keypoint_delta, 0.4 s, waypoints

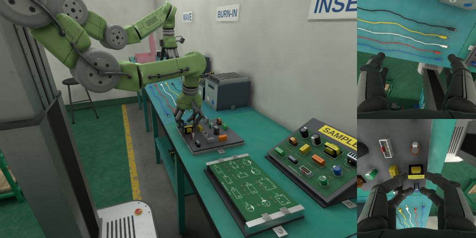R 24 372 712, -7 97 23, -96 0 -29, 30, tips 18 -23 147, 18 23 147, -18 14 145, -18 -14 145. L -52 212 1074, -1 100 0, 46 0 -89, 126, tips 18 74 147, 18 -74 147, -18 -74 147, -18 74 147. Base. Camera 1227, -1 44 90, 100 3 0

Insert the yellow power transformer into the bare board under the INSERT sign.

R502468497485500496514500504t500502500i500497499m500506502r500494502 L499500501501500499503502500 B500500500
